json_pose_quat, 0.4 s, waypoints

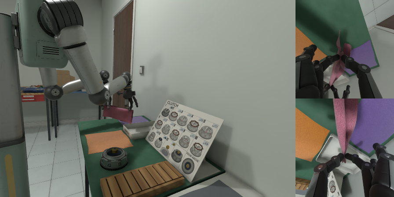R 559 -9 160, 14 -9 -99, 89 44 9, 0, tips 0 -10 144, 23 78 145, 0 8 145, -23 77 145. L 484 164 160, 15 -9 -98, 77 63 6, 1, tips 0 -1 143, 23 -78 145, 0 -20 145, -23 -77 145. Base. Camera -93 -880 458, 68 71 -19, 73 -68 7
{"right": {"position": [0.559, -0.009, 0.160], "rotation": [0.082, 0.529, 0.845, 0.000], "gripper": 0.000, "thumb": [0.000, -0.010, 0.144], "index": [0.023, 0.078, 0.145], "middle": [0.000, 0.008, 0.145], "ring": [-0.023, 0.077, 0.145]}, "left": {"position": [0.484, 0.164, 0.160], "rotation": [0.088, 0.428, 0.900, -0.008], "gripper": 0.001, "thumb": [0.000, -0.001, 0.143], "index": [0.023, -0.078, 0.145], "middle": [0.000, -0.020, 0.145], "ring": [-0.023, -0.077, 0.145]}, "base": [0.000, 0.000, 0.000]}

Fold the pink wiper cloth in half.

{"right": {"position": [0.519, 0.012, 0.158], "rotation": [0.066, 0.608, 0.791, 0.003], "thumb": [0.000, -0.005, 0.142], "middle": [0.000, -0.001, 0.141]}, "left": {"position": [0.480, 0.196, 0.158], "rotation": [0.071, 0.508, 0.858, -0.004], "gripper": 0.000, "thumb": [0.000, -0.006, 0.140], "middle": [0.000, -0.012, 0.143], "ring": [-0.023, -0.078, 0.145]}}
